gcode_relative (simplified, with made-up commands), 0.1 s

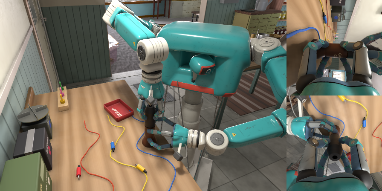R 521 -63 134, 1 1 -100, -41 -91 -1, 34, tips 0 -23 124, 24 0 124, 0 25 124, -23 0 124. L 521 -55 54, 11 -99 -7, 72 3 70, 44, tips 0 29 122, 28 0 123, 0 -28 123, -31 0 122. Base. Camera 991 122 521, -77 -35 -53, -42 91 1

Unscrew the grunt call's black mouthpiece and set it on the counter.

T1 G91 G1 X0.0 Y0.0 Z0.0 A0.0 B0.0 C0.0 S16.5
T1 M100 (thumb) 0.0 13.8 -8.3
T1 M100 (index) -18.2 0.0 -14.5
T1 M100 (middle) 0.0 -19.2 -13.5
T1 M100 (ring) 18.3 0.0 -13.5
T2 G91 G1 X0.0 Y0.0 Z0.0 A0.0 B0.0 C0.0 S28.7
